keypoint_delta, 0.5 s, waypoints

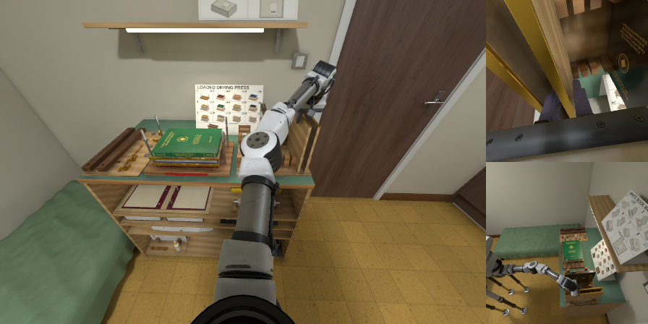R 256 327 697, 0 91 42, -100 0 1, 20. Base. Head 0 39. Camera 551, 0 63 78, 100 0 0

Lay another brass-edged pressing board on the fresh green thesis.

R500510504505500500496500500 B500500500
